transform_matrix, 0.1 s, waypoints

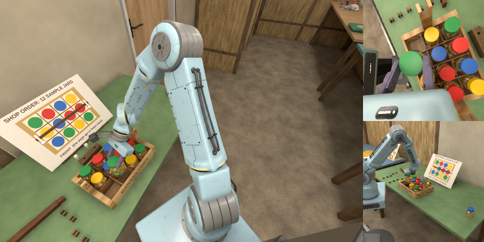R 428 188 180, -17 65 -74, 97 26 0, 47. Base. Camera 5 140 751, 55 -38 -75, -57 -82 0
matrix: -0.195 0.965 -0.173 0.428 0.714 0.261 0.649 0.188 0.672 0.003 -0.741 0.180; gripper: 0.047
base: 0.000 0.000 0.000

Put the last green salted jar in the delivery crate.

matrix: -0.193 0.967 -0.168 0.427 0.716 0.255 0.649 0.189 0.671 0.005 -0.742 0.157; gripper: 0.038
